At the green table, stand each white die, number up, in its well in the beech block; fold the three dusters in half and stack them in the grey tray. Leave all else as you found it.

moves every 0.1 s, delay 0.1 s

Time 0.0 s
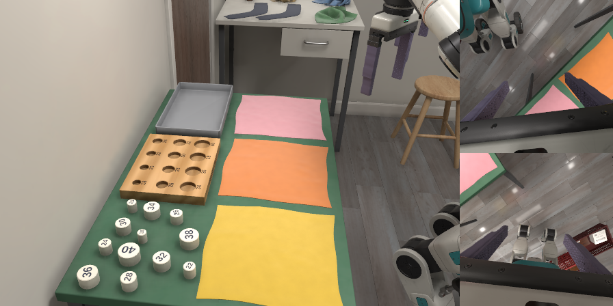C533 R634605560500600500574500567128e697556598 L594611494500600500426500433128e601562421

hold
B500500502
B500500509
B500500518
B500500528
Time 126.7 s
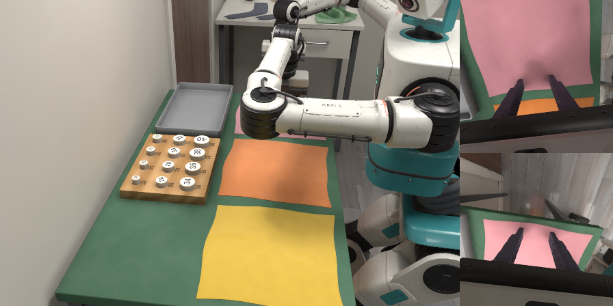C533 R542653562499600492599500488058e605582611 L536653511501600507599500488058e517598434

R501504499 L501504500
R500504500 L500504500
R500504500 L500504500
L500506500
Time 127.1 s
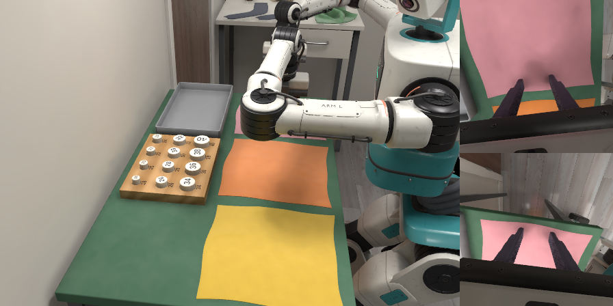C533 R543654562499600492599500488058e605583611 L536654511501600508599500488058e517599434

hold
L500505500
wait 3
R500503500500500500492 L500505500500500500492
L500504500
hold
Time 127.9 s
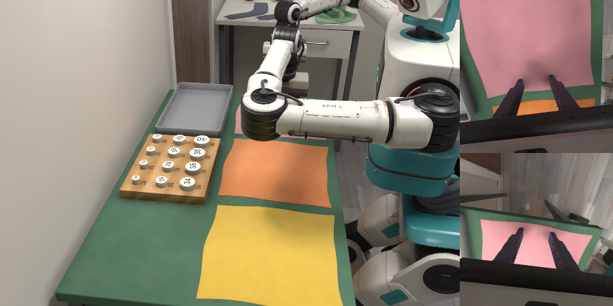C533 R543654562499600493599500488058e604583611 L536654511501600508599500488050e517599434

L500504500500500500492
R500503500500500500492
L499504500500500500492
R500502500499500500492
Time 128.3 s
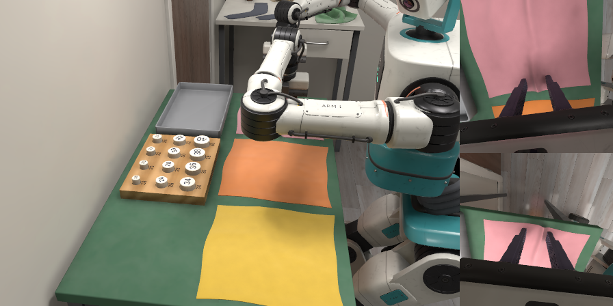C533 R543654562499600493599500488045e604583611 L536654511501600508599500488036e517599434

L499504500500500500492
R499503501500500500492
L499503500500500500492
R500503500500500500492
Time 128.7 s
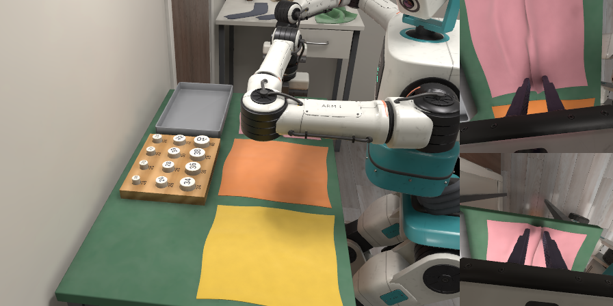C533 R543654562499600492599500488030e604583611 L536654511501600508599500488021e517599434

L499504500500500500492
R500503500500500500492
L500504500500500500494
R500504501500500500494
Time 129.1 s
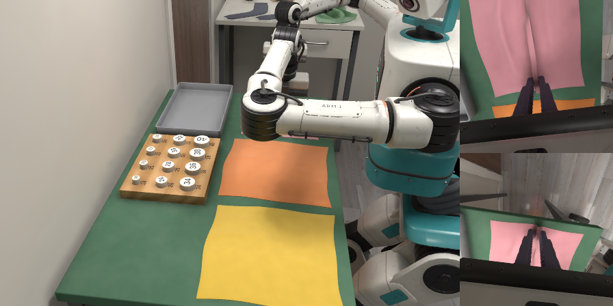C533 R543654562498600493599501487015e604583611 L536654511501600508599500488009e517599434

L500504500500500500497
R500503501500500500497
hold
R500503501500500499497
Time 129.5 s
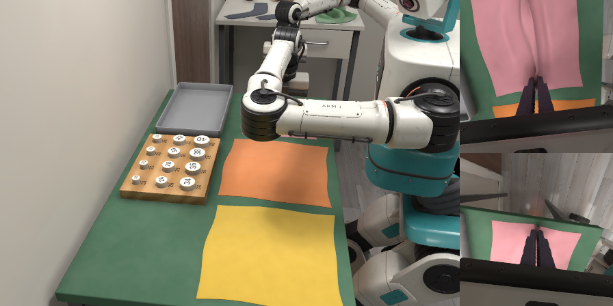C533 R543654562498600493599501487004e605583611 L536654511500600508599501488007e517599434

L500505500499500499497
R500504501
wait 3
R500503501
hold
R500504501 L501504500
hold
hold
L501505500
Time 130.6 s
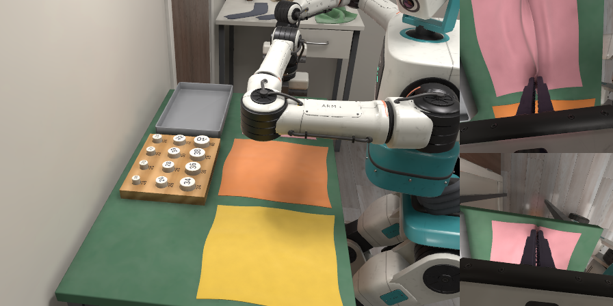C533 R543654562499600493599500487003e604583611 L536654511501600508599500488006e517599434

R500503501
hold
R500504501
L500504500
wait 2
R500502501499500500500 L501502499499501500500
R500499501 L501499499499502500500
R500494501 L501494500
R500488500 L501490500
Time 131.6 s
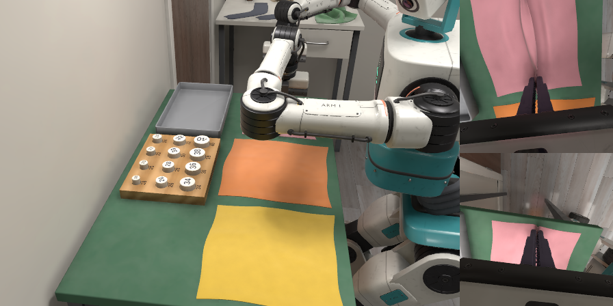C533 R543653562499600491599500487003e605583611 L536653511501600507599500486003e517598435

R500484500 L500485499
R500482501 L499481499
R500479501 L500479500500500499497
R500477500 L500477500
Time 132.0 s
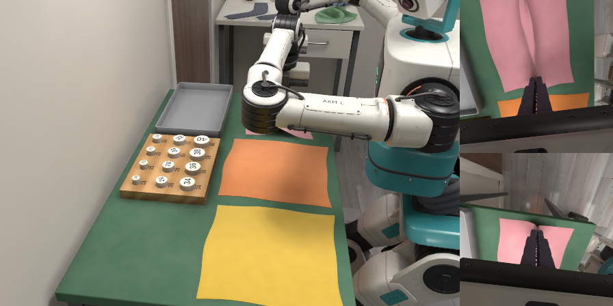C533 R543645562498600491599500487003e605580611 L536645511501600507599500486003e518594435

R500476500 L500476500
R500475500 L500475500e502480501
R500474501 L500475500e504472501
R500474500 L500475500e504476500
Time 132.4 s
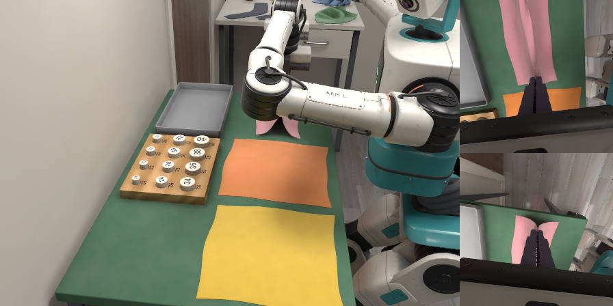C533 R543634562498600492599501487003e605576610 L536634511501600507599500486002e519585436

R501476500 L500476500e505477501
R500477500 L499476500e506475500
R498479501 L498478501
R495481501 L495481501
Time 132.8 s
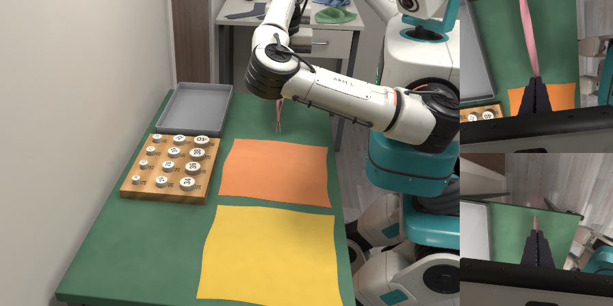C533 R543623562499600492599500487003e605573608 L536623512502600507599499486002e521576435

R490484501 L490484500500500501500e504487499
R486486501500500501500 L486486500e506482497
R481490501500500503500e491492493 L481490501500500503500e505486497
R478495502501500504500 L478495502500500504500
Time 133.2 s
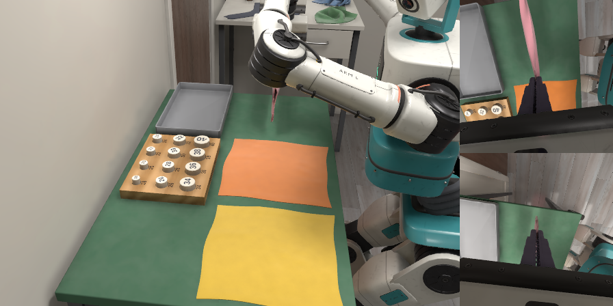C533 R537617563497600491599502487003e601569606 L530617512500600507599501486002e523570435

R474498502501500505500 L474498502501500505500
R471500502501500506500 L471499502501500506500
R469500502501500506500 L469500502501500506500
R467500502501500507500 L468501503501500507500
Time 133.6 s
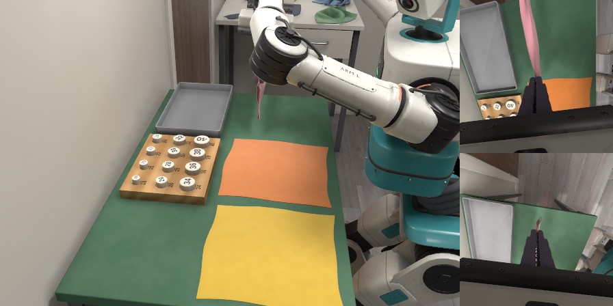C533 R524616564490599493599509488003e595569602 L517616513492599508599509486002e523569435

R465500503501500508500 L466501503501500508500
R464500503501500509500 L464500503501500509500
R463500502501500509500e489498492 L463500503501500509500
R463500502502500509500 L463500503502500509500
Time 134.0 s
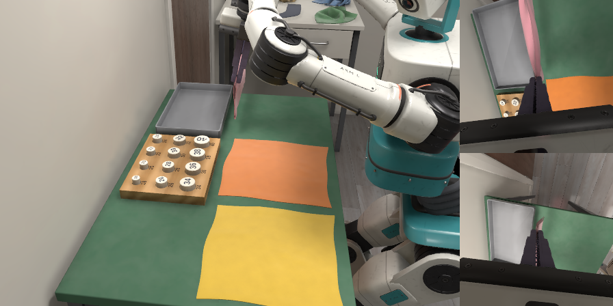C533 R509616565478597494597521488003e590569599 L502617514480598510597521486002e523570435

R463500502502500510500 L464500503502500509500
R464500502501500510500 L464500502501500509500
R465500503501500509500 L466500503501500509500
R466500503501500509500 L467500503502500508500
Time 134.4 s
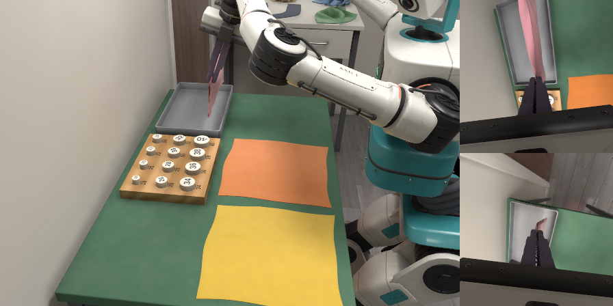C533 R493616566466594496594533488003e584570595 L486616515468594511593533487002e523570436

R468500502501500508500 L468500502501500508500
R470499502501500508500 L471500502501500508500
R473499502501500507500 L474500503501500507500
R477499501501500507500 L477500502501500506500
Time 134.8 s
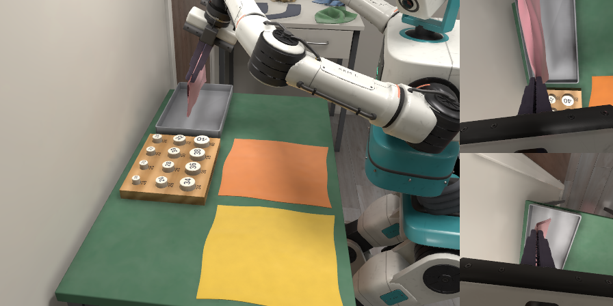C533 R479616567456590497589543489003e579572591 L473617516458590513589543487002e522572437

R481500501501500506500 L481500502501500505500
R484500501500500504500 L484499501501500505500
R489500500500500503500 L489499501
R493500501 L493500500501499502500
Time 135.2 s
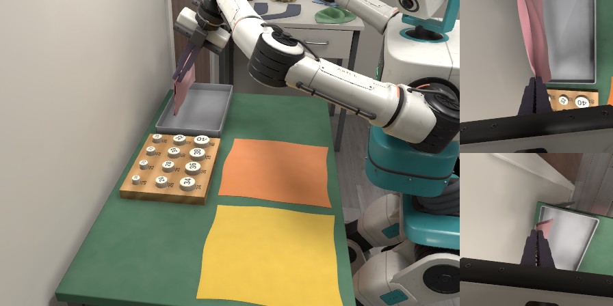C533 R472616567451587497587549490003e576573589 L466616517453587514586549488002e522573438

R497500501500501502500
L499500500500500501500
hold
L500500500
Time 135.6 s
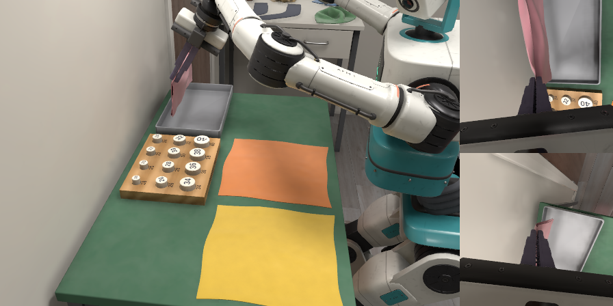C533 R471616567449586498586550489003e576573590 L465617517452586514586550488002e522573438

hold
hold
hold
hold
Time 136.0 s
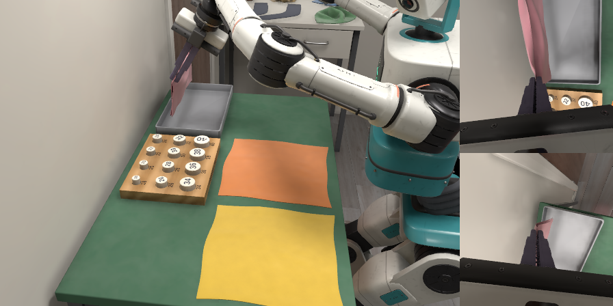C533 R472616567449586498586550489003e576573590 L465617517452586514586550488002e522573438

hold
hold
hold
hold
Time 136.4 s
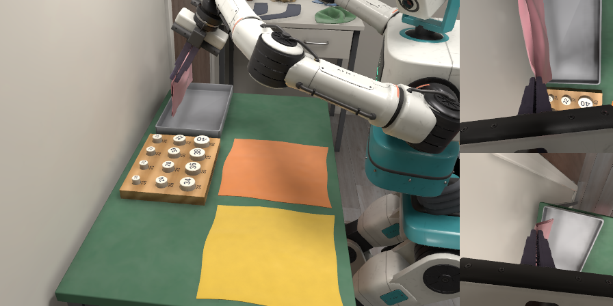C533 R472616567449586498586550489003e576573590 L465617517452586514586550488002e522573438

hold
hold
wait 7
R496501501501500500500 L497501501
R493503502 L493502501
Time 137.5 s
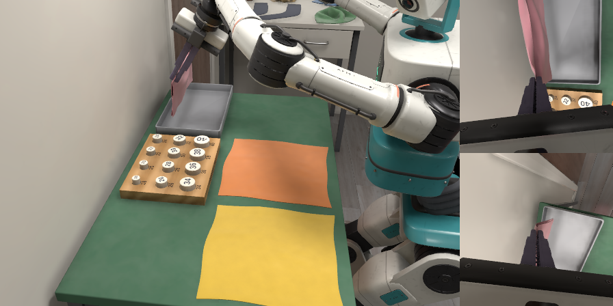C533 R471616567449586498586550489003e576573589 L465617517452586514586550488002e522573438

R492505502 L492504502
R492505501 L492504502
R492504501 L493505502
R492505501 L492505501
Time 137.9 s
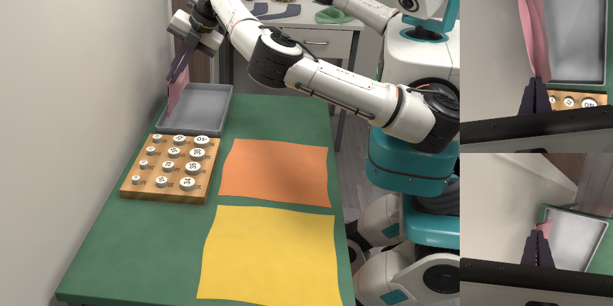C533 R468618568450586498586550489003e573575587 L462618517452586514586550488002e522574440

R493506501 L493506501
R494507502 L494507501
R494508501 L495508502
R495508501 L495509501
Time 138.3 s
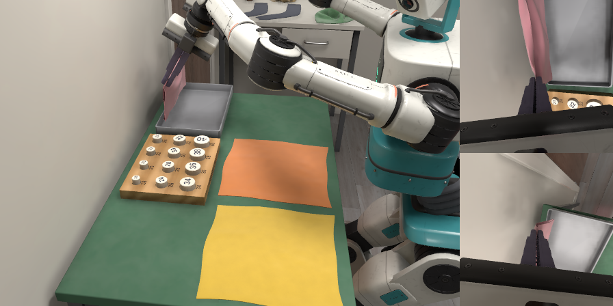C533 R465621568450586498586550489003e571577585 L459621518452586514586550488002e522576441

R496510501 L496510500
R497511501 L497510500
R500511500 L500511500
R503511500500500501500 L503512500500499501500
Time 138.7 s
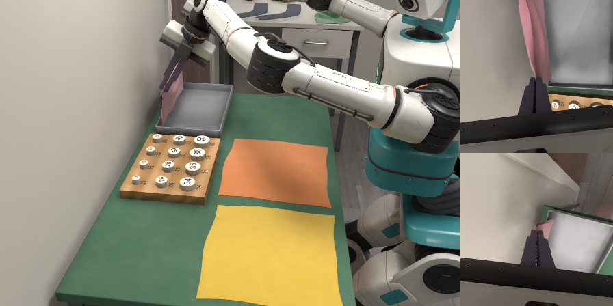C533 R463626568450586498586550489003e570579585 L457626518452586514586550488002e521578441

R506510500500500502500 L506510499500499502500
R508509499500500502500 L508509499501500502500
R509508499500500502500e511499512 L509508499501500502500
R510508499501500503500 L510508498500500503500
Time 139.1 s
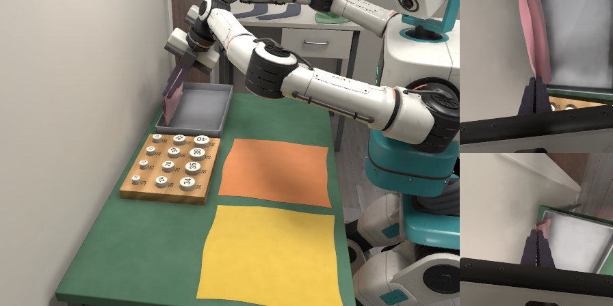C533 R466630568447585499585552489003e574580590 L460630518449585514585552489002e520580438

R511507498500500504500 L510507498500500503500
R511507498500499503500 L511507499500500503500
R510508499500499503500 L510508499500500503500
R510508499500500503500 L510508499500500503500
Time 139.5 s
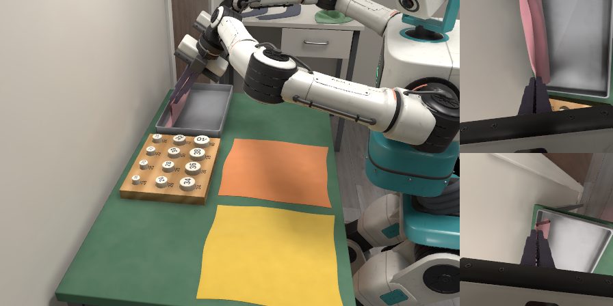C533 R471633568443582499582557490003e580580596 L465633517445582514582556489002e519580434

R510508499500500503500 L510508498501500503500
R510508498501500504500 L511508498501500503500
R510508498501500504500 L510508499500500503500
R510508499500500503500 L509508499500500503500
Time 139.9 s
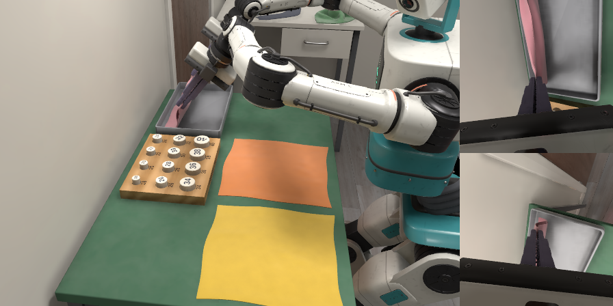C533 R475637567439579500579561491003e585582600 L469637517441579515579561490002e519581432

R509508500500500502500 L509509499500500503500
R508508499500500503500 L509509498500500503500
R508508499500500503500 L509508499500500503500
R508509499500500503500 L508508499501500503500
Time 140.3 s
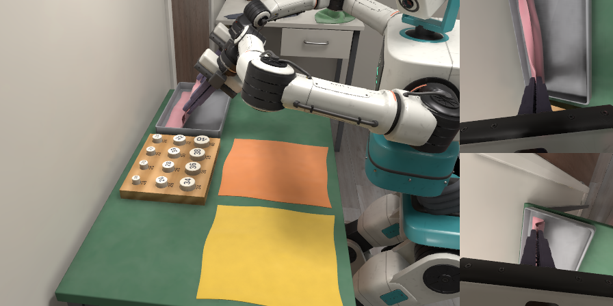C533 R479641567435576500576564491003e589584604 L473641516437576515576564490002e519582431

R508509499501500502500 L507508499501500502500e500499499
R508508499501500502500 L507508499500500502500
R507507499500500502500 L508507499500500502500
R507508499500500502500 L507507499500500502500
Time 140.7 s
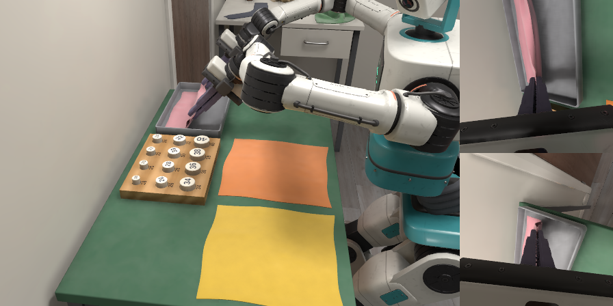C533 R483644566433574500574567491003e592585606 L477644516435574516574567490002e518583431

R507507499500500502500 L506507499500500502500
R506507499500500502500 L506508499500500502500
R506507499 L506507499500500502500
R505506499500500502500 L505506500
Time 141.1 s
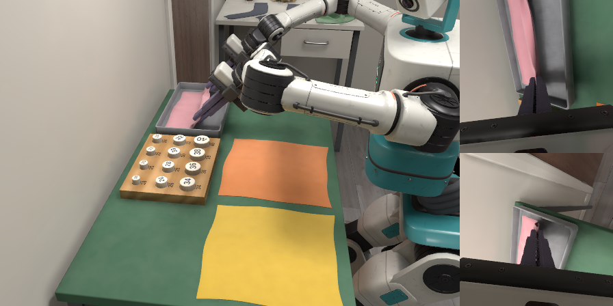C533 R486648566431572500572569491003e594588607 L479647515432572516572569491002e518584431

R505506499e504500502 L505506500500500501500
R504506500500500501500 L504506499
R502503500 L503504499500500501500
hold
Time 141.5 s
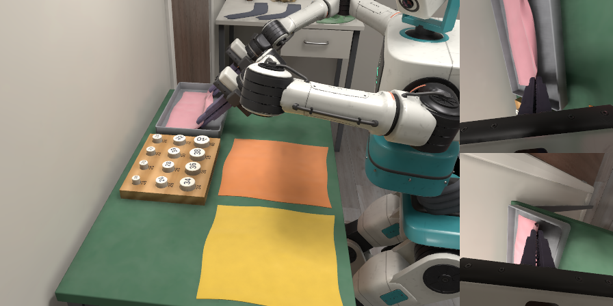C533 R488650565429571500571570491003e595588608 L481650515432571516571570491002e518585432

hold
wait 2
R500500500500500500514 L499499500500500500515
R500500500500500500511 L499499500500500500512
L500500500
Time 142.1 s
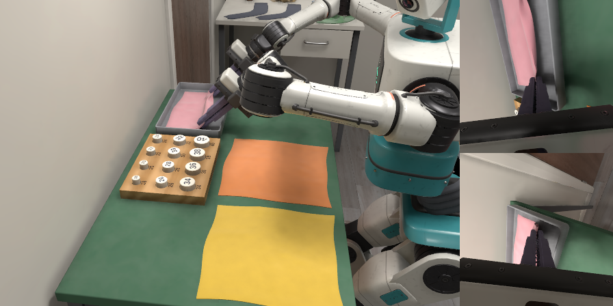C533 R488650565430571500571570491003e595588608 L481650515431571516570570491007e518585432

hold
hold
hold
hold
hold
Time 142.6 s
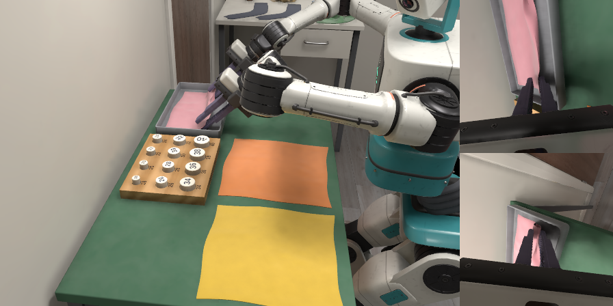C533 R488650565430571500571570491014e595588608 L481650515431571516570570491014e518585432

R501498500 L501499500
R503497500 L502497499
R505495499 L505494499
R506493499 L507493499
R508491499 L508492499
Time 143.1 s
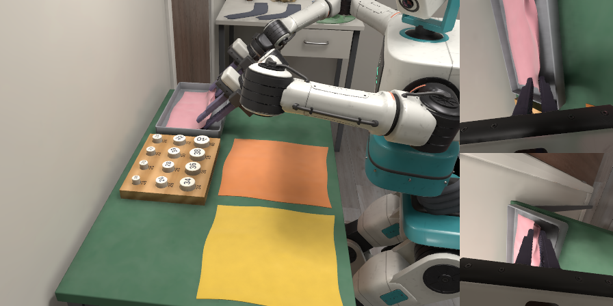C533 R489648565429571500571570491014e597587609 L483648515431571516570571491014e518584431

R509490499 L509490499
R510489499 L510489499
R511488499 L511489499
R511489498 L510489498
